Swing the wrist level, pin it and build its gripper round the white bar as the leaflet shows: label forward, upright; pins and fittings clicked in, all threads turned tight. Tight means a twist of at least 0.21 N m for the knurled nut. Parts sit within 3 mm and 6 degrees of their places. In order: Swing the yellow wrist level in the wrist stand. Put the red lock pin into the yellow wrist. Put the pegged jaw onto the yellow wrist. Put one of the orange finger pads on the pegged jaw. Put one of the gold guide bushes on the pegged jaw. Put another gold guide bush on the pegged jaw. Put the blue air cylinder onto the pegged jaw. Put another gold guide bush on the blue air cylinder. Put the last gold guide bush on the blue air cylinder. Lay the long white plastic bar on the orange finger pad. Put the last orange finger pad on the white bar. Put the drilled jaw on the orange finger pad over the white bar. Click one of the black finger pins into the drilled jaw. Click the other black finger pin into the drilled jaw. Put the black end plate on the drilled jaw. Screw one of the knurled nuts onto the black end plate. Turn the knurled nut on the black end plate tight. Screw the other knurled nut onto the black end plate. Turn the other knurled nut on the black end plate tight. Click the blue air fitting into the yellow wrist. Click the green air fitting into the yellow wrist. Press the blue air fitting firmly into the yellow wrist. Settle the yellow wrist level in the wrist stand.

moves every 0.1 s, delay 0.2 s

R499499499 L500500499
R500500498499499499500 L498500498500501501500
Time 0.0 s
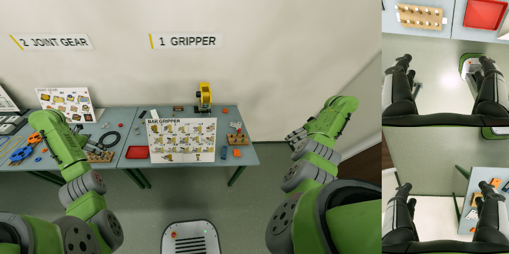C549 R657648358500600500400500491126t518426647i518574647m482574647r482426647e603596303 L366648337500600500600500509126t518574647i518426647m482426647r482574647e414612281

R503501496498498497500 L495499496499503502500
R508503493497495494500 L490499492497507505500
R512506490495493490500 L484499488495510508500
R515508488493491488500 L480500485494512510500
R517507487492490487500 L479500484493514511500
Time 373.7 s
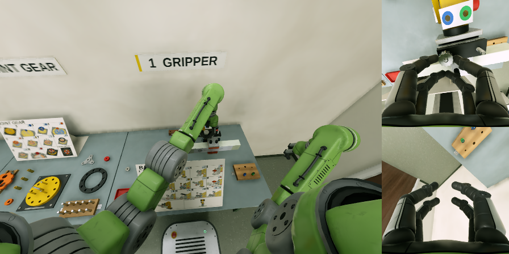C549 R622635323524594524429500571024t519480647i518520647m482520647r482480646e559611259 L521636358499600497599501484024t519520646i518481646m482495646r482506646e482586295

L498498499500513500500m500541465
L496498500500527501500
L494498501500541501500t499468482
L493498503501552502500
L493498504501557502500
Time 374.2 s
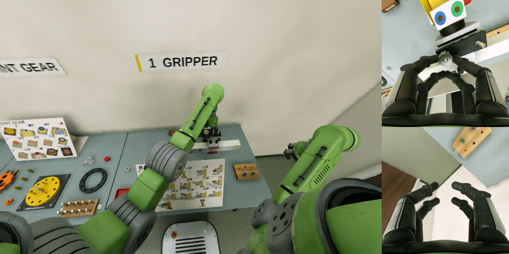C549 R622635323524594524429500571024t519480647i518520647m482520647r482480646e559611259 L520636359497600497591502458022t519519645i518481646m482496645r482505645e483587295

L494498505500558502500
L496498506500558502500
L498498507500559502500
L499498507500558502500
L501498507500558502500
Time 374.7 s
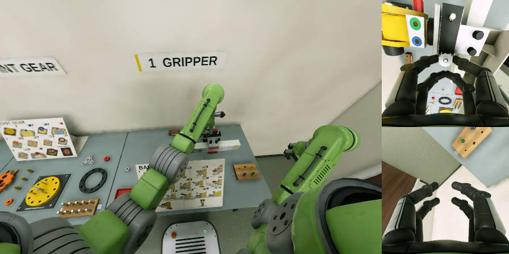C549 R622635323524594524429500571024t519480647i518520647m482520647r482480646e558611259 L517636362493600503509504401022t518519645i518481646m482496645r482505645e483593296

L503498506500558502500
L504498505500558501500
L505498504499558501500
L506498502500558502500
L507498501500559502500
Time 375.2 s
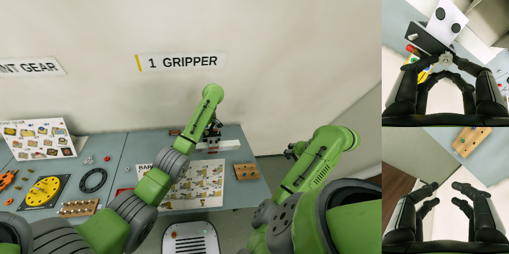C549 R622635323524594524429500571024t519480647i518520647m482520647r482480646e558611259 L519635366496600509417502444022t518519645i518481646m482496645r482505645e484599298

L507498499500559502500
Re501499501 L507498497500558502500e502508504
L506498496500558502500e502505502
L505498494500558502500e500500502
Re500500501 L504498493500558502500e499495500
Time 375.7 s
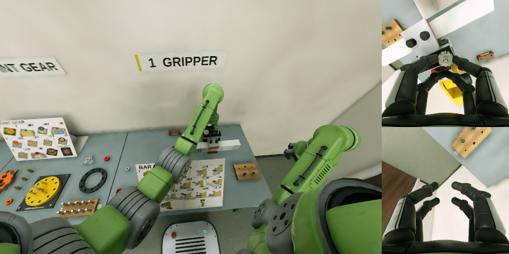C549 R622635323524594524429500571024t519480647i518520647m482520647r482480646e558610259 L523635367503599510411498546022t518519645i518481646m482496645r482505645e485602299

L503498492500558502500
L502499491499558502500
L500499491499558502500
L498498491500559502500t501468482i499546469
L496498491500559502500i499546469
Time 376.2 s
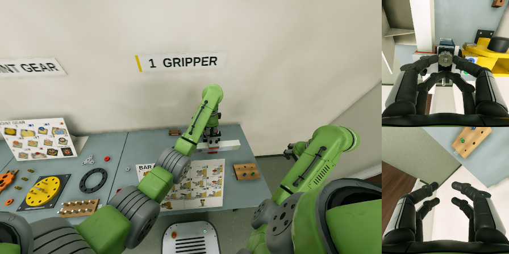C549 R622636323524594524429500571024t519480647i518520647m482520647r482480646e559611259 L526636363506600504498497600022t518519645i518481646m482496645r482505645e485603299

L495498492500558502500i499547469
L493498493500558502500i499546469
L492498494500557502500i499547470
L493498496500547502500i499547469
L494498497500535501500i499546469
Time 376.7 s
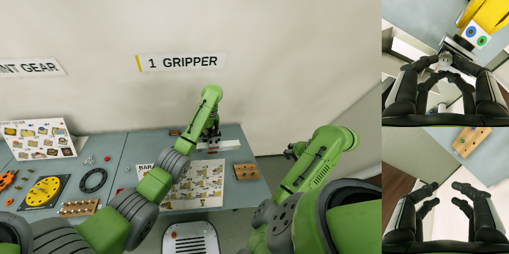C549 R622635323524594524429500571024t519480647i518520647m482520647r482480646e559611259 L524636359503600498587498550022t519519645i518481646m482496645r482505645e485602299

L496498498500520500500i499547469
L498498499500508500500t499475488i499538479m500533476r500466476
Lt500491497i500514495m500513494r500487494
Lt500501500i500500501m500500501r500500501
Li500499500m500499500r500501500
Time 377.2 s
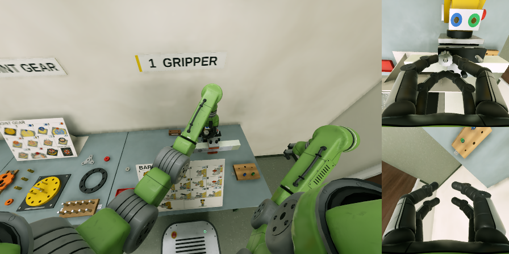C549 R622635323524594524429500571024t519480647i518520647m482520647r482480646e559611259 L522636358500600496600500508022t519519645i518481646m482496645r482505646e484600298

Lt500501499i500499499m500499499r500501499
Lt500502500i500499499m500499499r500501499
Lt500506500i500496499m500494499r500506499e498494497
Lt500510501i500491500m500484500r500516500e498493497
Lt500507501i500493501m500482501r500517501
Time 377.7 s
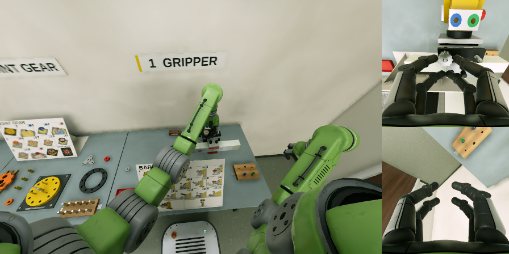C549 R622636323524594524429500571024t519480647i518520647m482520647r482480646e558611259 L522636359500600496600500508029t519522645i518477646m482493646r482508646e484599298

Lt500502501i500498501m500486501r500513501
L499499498500498500500t500498500i500502500
L501498499500487500500t500497500
L503497500501473499500
L505496501501458498500m500499500
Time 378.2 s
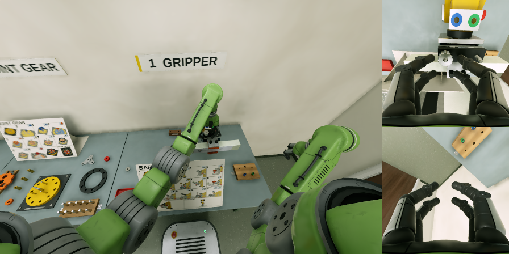C549 R622635323524594524429500571024t519480647i518520647m482520647r482480646e558611259 L522636358500600496599500511041t519529646i518472647m482474646r482526647e484598298

L505496502500448498500
L504497503500443498500
L504498505500442498500
L503499506500442498500
L501499507501442498500
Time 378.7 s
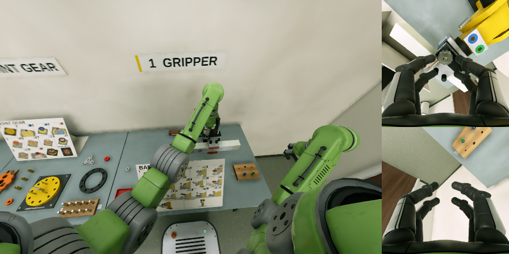C549 R622635323524594524429500571024t519480647i518520647m482520647r482480646e558611259 L525635360505600500556497583039t519527646i518473646m482473646r482527647e484594297

L499499507501442498500
L497499506500442498500
L495498506500442498500
L494498505501442498500
L493499504501442498500
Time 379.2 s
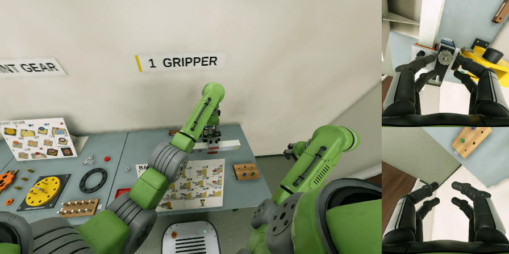C549 R622635323524594524429500571024t519480647i518520647m482520647r482480646e558611259 L525635365506600506454497589039t519527646i518473646m482473646r482527647e483590296

L492499503500442498500e500497500
L491499501500442498500e500500502
L491499499500442498500e501501501
L491499498501442498500e501500501
L491499496501442498500e500499501
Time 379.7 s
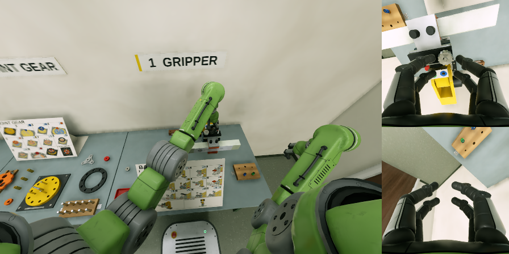C549 R622635323524594524429500571024t519480647i518520647m482520647r482480646e559611259 L522634367500600510400500502039t519527646i518473646m482473646r482527647e483587296

L492499494500442498500e501499502
L493500492500442498500e501499502
L495500492500442498500e501499502
L497499491500442498500e501498502
L497500491500442498500e500498502
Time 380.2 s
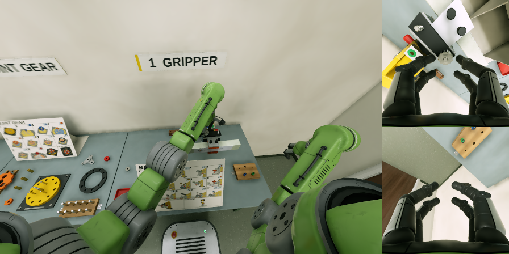C549 R622635323524594524429500571024t519480647i518520647m482520647r482480646e559611259 L518634365494600507450503413039t519527646i518473646m482473646r482527647e483587295

Re500500501 L499499491500442498500e500497500
L501499491500442498500e500499502
L502500491500442498500e501500502
Re501501501 L504501492500442498500e500498500
L505502493500443498500e500498501
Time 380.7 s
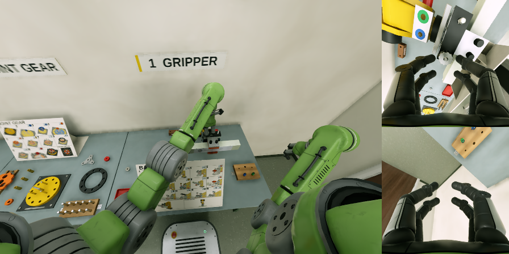C549 R622635323524594524429500571024t519480647i518520647m482520647r482480646e559611259 L518634361494600500552503414039t519527646i518473646m482473646r482527647e483587295

L505502495500452499500
L504502497500464499500
L502500498501480499500
hold
hold
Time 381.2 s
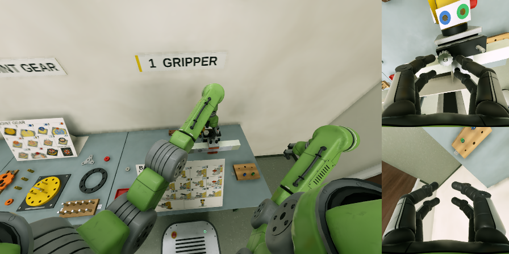C549 R622636323524594524429500571024t519480647i518520647m482520647r482480646e559611259 L521636358498600496598501482039t519527646i518473646m482473646r482527647e482585295

hold
L499500499
hold
hold
hold
hold
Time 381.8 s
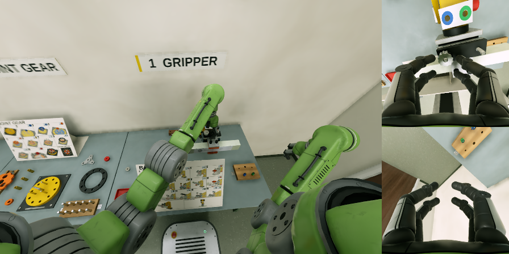C549 R622636323524594524429500571024t519480647i518520647m482520647r482480646e559611259 L521636358499600497599501484039t519527646i518473646m482473646r482527647e482585295

Lt500498500i500503500m500502500r500497500
Lt500495500i500505500m500505500r500495500
Lr500495500
Lt500495500i500505500m500505500r500495500
Lt500496500i500505500m500505500r500495500
Lt500498500i500501500m500505500r500495500
Lt500501500m500505500r500495500
Lm500505500r500495500
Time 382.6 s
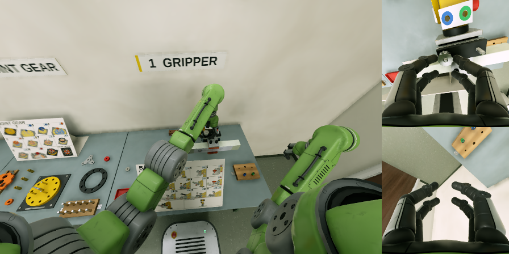C549 R622636323524594524429500571024t519480647i518520647m482520647r482480646e559611259 L521636359499600497599501484027t519521647i518478647m482479646r482520647e482585295

Lm500505500r500495500
Lm500505500r500495500
Lm500505500r500495500
Lm500505500r500495500
Lm500505500r500495500
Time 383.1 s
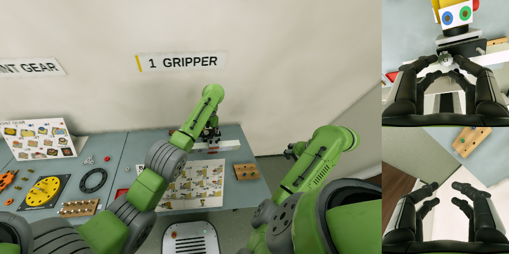C549 R622636323524594524429500571024t519480647i518520647m482520647r482480646e559611259 L521636359499600497599501484029t519523647i518478647m482487647r482512647e482585295

Lm500505500r500495500
Lm500503500r500498500
Lt500486495i500520493m500517491r500482490
Lt500473488i500537481m500533477r500466476
Lt500470485i500542475m500538471r500462470
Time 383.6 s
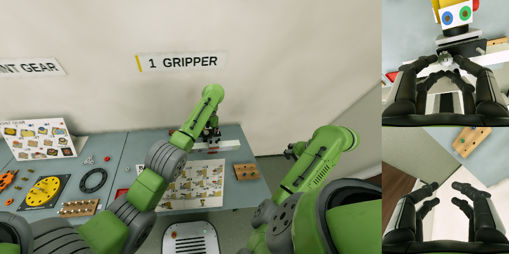C549 R622636323524594524429500571024t519480647i518520647m482520647r482480646e559611259 L521636359499600497599501484029t519522647i518478647m482493647r482507647e482585295

L499499499500502500500t499470484i500543474m500538470r500461469
L497499499500513500500t499469483i500544472m500540468r500460467
L495498499500526501500
Re501499501 L493498500500541502500m500539468e502510503
Re501498501 L492499502500552502500t500468482i500545471m500540467r500459466e502514504
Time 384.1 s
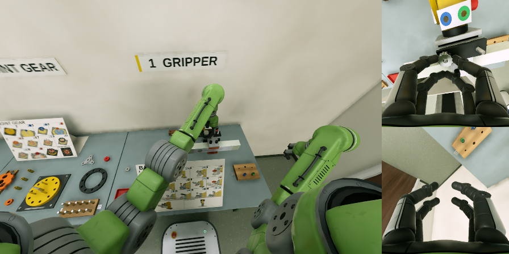C549 R622636323524594524429500571024t519480647i518520647m482520647r482480646e559611259 L521636359498600497597501476022t518519645i518481646m482495645r482504645e482585295

Re501498501 L493498504500558502500e502515504
L493498505500558502500e502512504
Re501501502 L495498506500558502500e502509504
L497498507500558502500
L499498508500558502500
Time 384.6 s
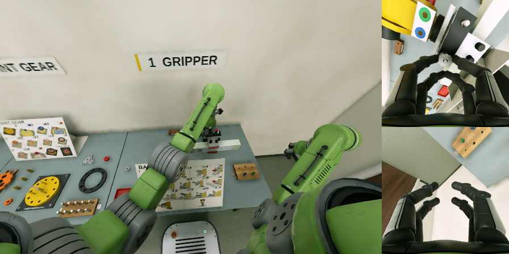C549 R622634323524594524429500571024t519480647i518520647m482520647r482480646e558610259 L518635361493600501540503408022t519519645i518481646m482495645r482504645e483591296

L500498507500558502500
L502498507500558502500
L503498507500558502500
L505498505500558501500
Re501499501 L506498504500558501500e502512505
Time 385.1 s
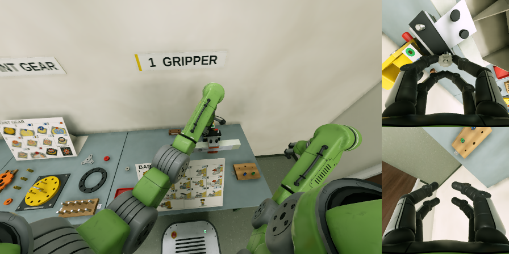C549 R622634324524594524429500571024t519480647i518520647m482520647r482480646e558610259 L518635365494600507439502421022t519519645i518481646m482495645r482504645e484596298

Re501498501 L507498502500558502500e503511505
L507498500500558502500
L507498499500558501500
L507498497500558501500
L506498495500558502500
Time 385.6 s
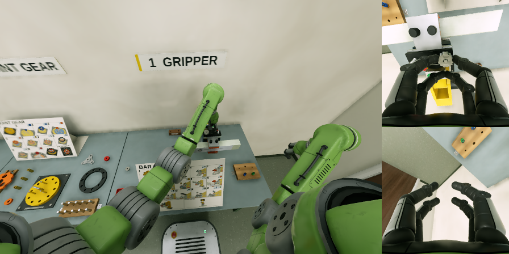C549 R622634324524594524429500571024t519480647i518520647m482520647r482480646e559610259 L522635367500600510401499516022t519519645i518481646m482495645r482504645e485602300

L506499494500559502500
L504499493500559502500
L503498492500558501500
L501498491500558501500
L500498491500558502500
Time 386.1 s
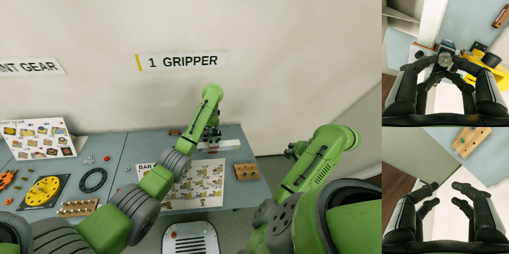C549 R622634324524594524429500571024t519480647i518520647m482520647r482480646e559610259 L525635364506600506467496594022t519518645i518481646m482495645r482504645e486604300

L498498491500558502500
L496498491500559502500
L494498492499559501500
L494498493499557502500
L494498495500547501500
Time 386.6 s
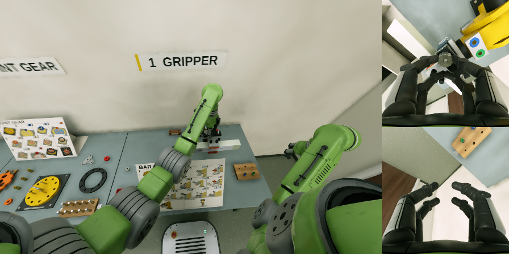C549 R622635323524594524429500571024t519480647i518520647m482520647r482480646e559610259 L525635360504600499566498575022t519518645i518481646m482495645r482504645e485602299

L495498496500536501500
L497498497500520500500
L498498497500507500500t500476488i500536480m500533477r500467476
Lt500492497i500514495m500512494r500487494
Re501501501 Lt500501500i500500501m500499500r500500501e499494498
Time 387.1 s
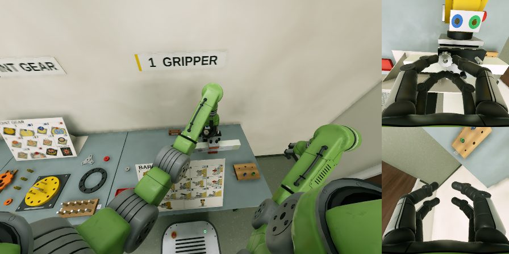C549 R622635323524594524429500571024t519480647i518520647m482520647r482480646e558610259 L522635358500600496600500509022t519518645i518481646m482495645r482504645e484599298

Lt500501500i500499500r500501500
Lt500501500i500499500m500499500r500501500
Lt500501499i500499499m500499499r500502499
Lt500505500i500495500m500494500r500507500
Lt499510500i500491499m500484500r500516500
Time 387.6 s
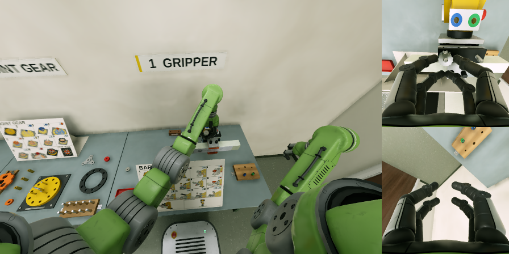C549 R622636323524594524429500571024t519480647i518520647m482520647r482480646e558611259 L522636358500600496600500508028t519522646i518478647m482492646r482507646e484598298

L499499499t499508501i500493500m500483501r500518501
Lt500503501i500498500
L499499499501498500500t500498501i500502501m500494501
L501498499501487500500t500496500r500503500
L503497499500473499500t500497500i500502500
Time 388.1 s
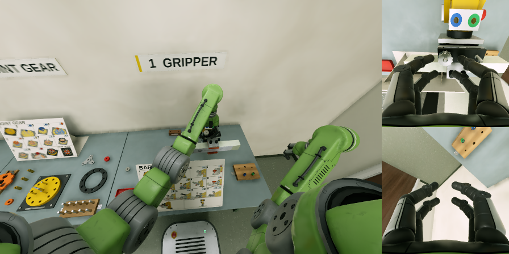C549 R622636323524594524429500571024t519480647i518520647m482520647r482480646e558611259 L522636359500600496600500509045t518531646i518470646m482476646r482524647e484598298

L504496501500459498500m500499500
L505497503500448498500
L505497504500443498500
L504498505501442498500
L502499506501442498500
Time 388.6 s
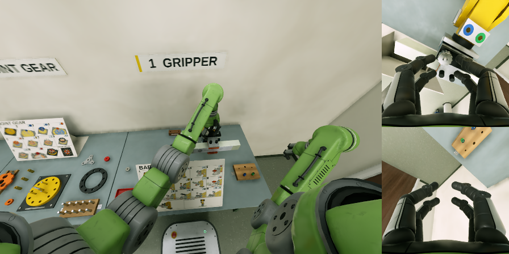C549 R622636323524594524429500571024t519480647i518520647m482520647r482480646e558611259 L524635360504600498579498561038t519527646i518473647m482473647r482527647e484596297

L501499506500442498500
L499499506500442498500
L497499507501443498500
L496499506501443498500
L494498505501442498500
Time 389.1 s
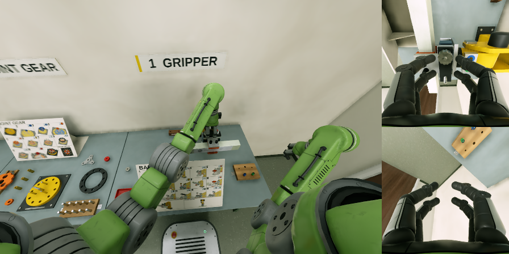C549 R622636323524594524429500571024t519480647i518520647m482520647r482480646e558611259 L526635364506600504484497599038t519527647i518473646m482473647r482527647e483591296

L493498504500442498500e500495501
L492499503500442498500
L491499501501442498500e500498501
L491499499501442498500e500500501
L491499497500442498500e500499502
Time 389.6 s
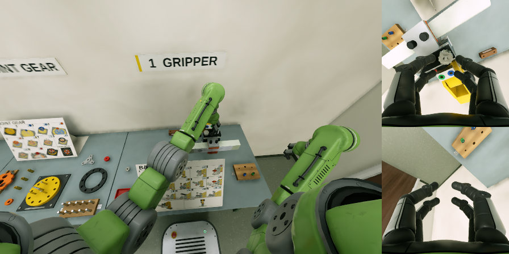C549 R622635323524594524429500571024t519480647i518520647m482520647r482480646e559611259 L523635367502600510406498534038t519527647i518473646m482473647r482527647e483588296

L491498496500442498500e500498502
L492499495500442498500e500499502
L493500493500442498500e500499501
Re500500501 L495499492501442498500e500496500
L496500491501442498500e500498501
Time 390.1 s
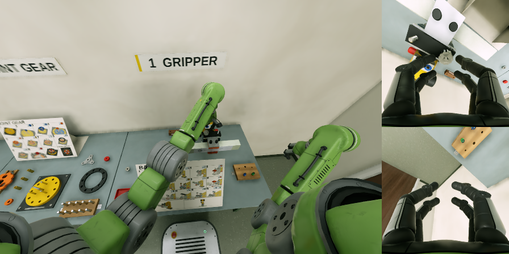C549 R622635323524594524429500571024t519480647i518520647m482520647r482480646e559611259 L519634366495600508425502434038t519527647i518473646m482473647r482527647e483587296

L497500490500441498500e500499502
Re501501501 L499500490500441498500e500499501
L501499491500442498500e501497501
L503500491500442498500e501499502
Re501501501 L504501493500442498500e500498501
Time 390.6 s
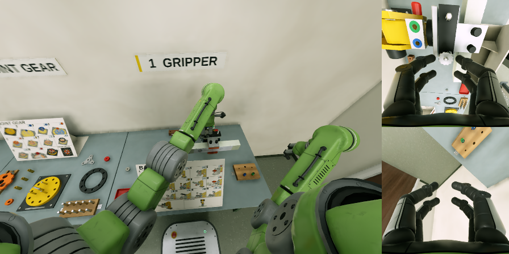C549 R622636323524594524429500571024t519480647i518520647m482520647r482480646e559612259 L517635362493600502523504403038t519527647i518473646m482473647r482527647e483587295

Re501502501 L505502494500444498500e500498501
L505501496500452498500e500499500
L504502497500464499500
L501501498500480499500
L500499498
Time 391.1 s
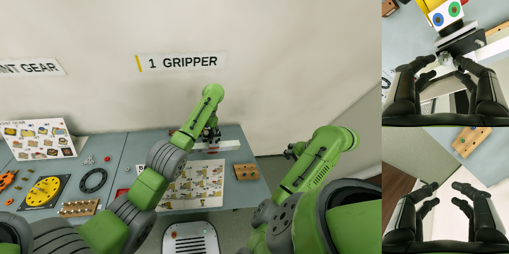C549 R622636323524594524429500571024t519480647i518520647m482520647r482480646e559612259 L520636359498600497596501473038t519527647i518473646m482473647r482527647e483586295

hold
hold
hold
L498500498
Lt500497500i500503500m500503500r500497500
L498500498t500495500i500505500m500505500r500495500
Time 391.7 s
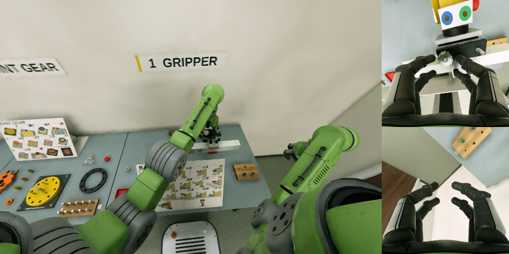C549 R622636323524594524429500571024t519480647i518520647m482520647r482480646e559612259 L521636359499600496599501484038t519527647i518473646m482473647r482527647e482586295

Lt500495500m500505500r500495500
L499500498t500495500i500505500m500505500r500495500
Lt500495500i500505500m500505500r500495500
Lt500501500i500505500m500505500r500495500
Li500499500m500505500r500495500
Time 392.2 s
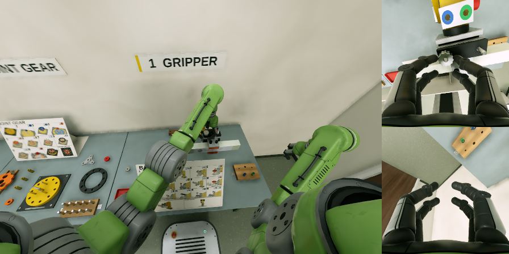C549 R622636323524594524429500571024t519480647i518520647m482520647r482480646e559612259 L521637358499600496599500484028t519522647i518478646m482478647r482522647e482586295

Lm500505500r500495500
Li500499500m500505500r500495500
Lm500505500r500495500
Lm500505500r500495500
Lm500505500r500495500
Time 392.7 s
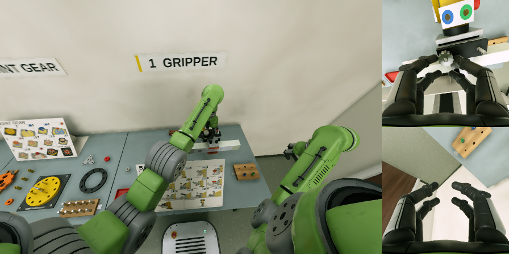C549 R622636323524594524429500571024t519480647i518520647m482520647r482480646e559612259 L521637358499600496599501484029t519523647i518478647m482486647r482514647e482586295

Lm500506500r500495500
Lm500506500r500495500
Lt500493498i500510497m500509496r500492496
Lt500479492i500530487m500526484r500474484
Lt500496499i500506498m500507497r500493497
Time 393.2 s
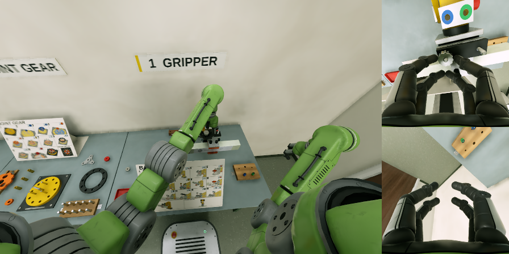C549 R622636323524594524429500571024t519480647i518520647m482520647r482480646e559612259 L521637358499600496599501484029t519523647i518478647m482493647r482508647e482586295

Lt500484494i500524490m500524487r500476487
Lt500472486i500540477m500539472r500462473
Lt500467481i500546469m500544462r500456463
L499499499501502500500m500543463r500457464
L497498499501513501500t500467482i500546470m500544463r500457464
L495498500500526501500t500468482
Re499496500 L494498502500541501500e502511504
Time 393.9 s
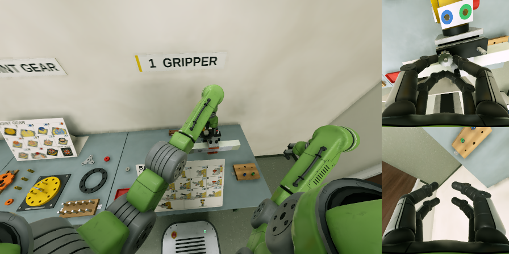C549 R622636323524594524429500571024t519480647i518520647m482520647r482480646e559612259 L521637358498600497598501481022t519519645i518481646m482496646r482505645e482586295

L493498503500552501500
L493498505500557502500
L495498506500559502500
L497498506500559502500
L498498507500558501500e501508503
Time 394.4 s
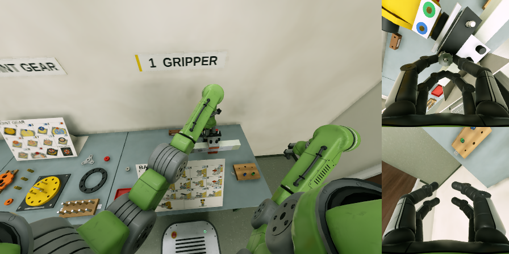C549 R622635323524594524429500571024t519480647i518520647m482520647r482480646e559611259 L518636360494600500550503413022t519519645i518481646m482496646r482505645e483591296

Re501500501 L500498507500558501500e501507502
L502498506500558502500
L504498505500558502500
L505498504500558502500
L506498503500559501500
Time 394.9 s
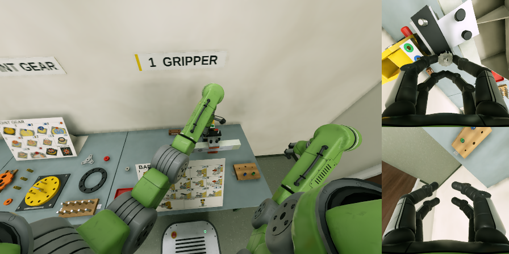C549 R622634323524594524429500571024t519480647i518520647m482520647r482480646e559610259 L518635365493600507448502415022t519519645i518481646m482496646r482505645e484595297

L507498501500559501500
Re501499501 L507498499500558502500e503511505
L507498497500558502500
L507498496500559502500
L506499494499559502500
